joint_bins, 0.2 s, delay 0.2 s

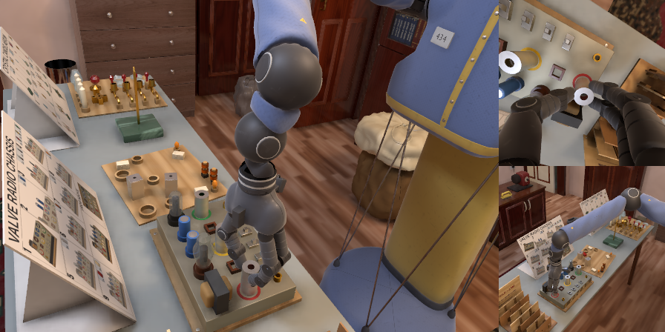R joints 104 -4 -117 73 -65 21 56, 829 207 115, 0 4 -100, -40 92 4, 19, tips 0 -21 176, 15 20 177, -15 21 178. Torso joints 692. Base. Camera 1089 617 651, -42 -72 -55, -89 46 8

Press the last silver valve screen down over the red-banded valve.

126 128 127 128 129 127 128 7 128 128 128 128 128 128 128 128 128 128 128 128 128
